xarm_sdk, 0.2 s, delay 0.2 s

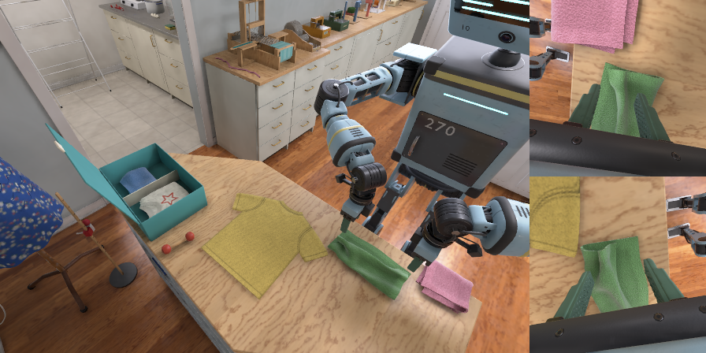R 499 -105 109, 0 0 -100, -100 -1 0, 68. L 486 107 109, 0 1 -100, 100 0 0, 46. Base. Camera 1064 49 818, -51 -50 -70, -70 72 0
right.set_servo_cartesian([498.7, -104.8, 108.5, 179.7, -0.3, -89.6])
right.set_gripper_position(522)
left.set_servo_cartesian([486.0, 106.9, 109.3, 180.0, -0.3, 90.0])
left.set_gripper_position(359)
base.move(0.0, 0.0, 0.0)

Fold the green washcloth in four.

right.set_servo_cartesian([498.6, -104.1, 113.1, 179.7, -0.2, -89.6])
left.set_servo_cartesian([486.1, 107.1, 113.8, 180.2, -0.4, 90.0])
